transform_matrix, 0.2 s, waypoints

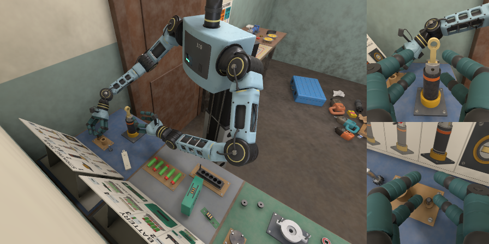R 609 -191 923, 55 57 -61, 71 -70 -1, 15, tips 19 -16 131, 19 15 130, -19 15 131, -19 -15 130. L 391 -49 1053, 43 -90 1, -90 -43 2, 36, tips 18 26 131, 19 -26 131, -19 -26 131, -19 26 131. Base. Camera 537 637 1675, -36 -63 -69, -88 48 2
right matrix: 0.433 0.714 0.551 0.609 0.433 -0.700 0.567 -0.191 0.791 -0.007 -0.612 0.923; gripper: 0.015; thumb: 0.019 -0.016 0.131; index: 0.019 0.015 0.130; middle: -0.019 0.015 0.131; ring: -0.019 -0.015 0.130
left matrix: 0.013 -0.905 0.426 0.391 0.017 -0.425 -0.905 -0.049 1.000 0.019 0.010 1.053; gripper: 0.036; thumb: 0.018 0.026 0.131; index: 0.019 -0.026 0.131; middle: -0.019 -0.026 0.131; ring: -0.019 0.026 0.131
base: 0.000 0.000 0.000

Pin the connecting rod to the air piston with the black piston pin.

right matrix: 0.434 0.712 0.552 0.609 0.435 -0.702 0.563 -0.192 0.788 -0.005 -0.615 0.917; gripper: 0.019; thumb: 0.019 -0.018 0.131; index: 0.019 0.018 0.131; middle: -0.019 0.017 0.131; ring: -0.019 -0.018 0.131
left matrix: 0.001 -0.909 0.418 0.383 0.013 -0.417 -0.909 0.010 1.000 0.007 0.011 1.073; gripper: 0.035; middle: -0.019 -0.027 0.131; ring: -0.019 0.027 0.131
